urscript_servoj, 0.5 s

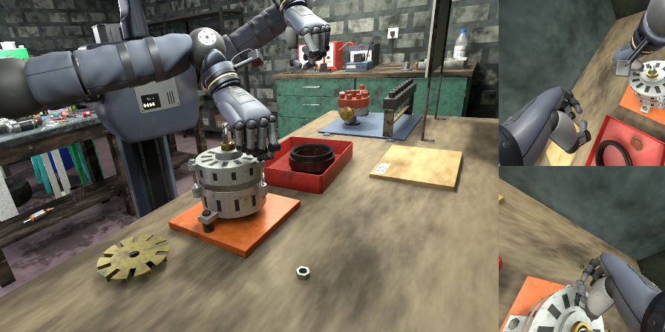R joints 94 22 -86 97 59 -84 75, 586 -20 143, 0 1 -100, 100 1 0, 0, tips 17 36 106, 19 57 108, 6 45 63, -10 42 57, -22 42 51. L joints 135 51 -112 112 94 -66 46, 515 181 273, 1 0 -100, -97 26 -1, 6, tips 18 -32 106, 18 -62 108, 7 -44 74, -10 -40 66, -21 -39 60. Torso joints 606. Camera 1002 -344 345, -75 55 -37, 62 78 -9
servoj([1.6438, 0.3829, -1.5053, 1.6856, 1.0336, -1.4697, 1.3009]) # right
rq_move(255) # right
set_thumb([0.017, 0.036, 0.106]) # right
set_index([0.019, 0.057, 0.108]) # right
set_middle([0.006, 0.045, 0.063]) # right
set_ring([-0.010, 0.042, 0.057]) # right
set_little([-0.022, 0.042, 0.051]) # right
servoj([2.3614, 0.8957, -1.9574, 1.9582, 1.6463, -1.1542, 0.8048]) # left
rq_move(239) # left
set_thumb([0.018, -0.032, 0.106]) # left
set_index([0.018, -0.062, 0.108]) # left
set_middle([0.007, -0.044, 0.074]) # left
set_ring([-0.010, -0.040, 0.066]) # left
set_little([-0.021, -0.039, 0.060]) # left
set_torso([0.606])

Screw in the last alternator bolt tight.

servoj([1.7946, 0.0256, -1.7395, 1.2615, 1.3358, -1.8997, 2.2185]) # right
set_thumb([0.019, 0.046, 0.101]) # right
set_index([0.021, 0.046, 0.101]) # right
set_middle([0.006, 0.044, 0.063]) # right
set_ring([-0.011, 0.042, 0.057]) # right
set_little([-0.021, 0.041, 0.052]) # right
servoj([2.3586, 0.8967, -1.9590, 1.9571, 1.6447, -1.1513, 0.8034]) # left
rq_move(240) # left
set_thumb([0.018, -0.032, 0.107]) # left
set_middle([0.007, -0.044, 0.073]) # left
